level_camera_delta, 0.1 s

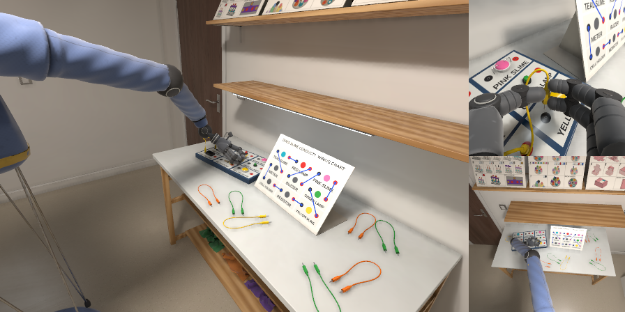R 59 603 1242, 81 55 -21, -25 1 -97, 2, tips 0 -14 158, 15 10 160, -15 11 160. Base. Camera 691, 1 42 91, 100 -1 0

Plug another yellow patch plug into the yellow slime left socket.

R500500499500500500498t500503498i500497498m500497499 B500500500
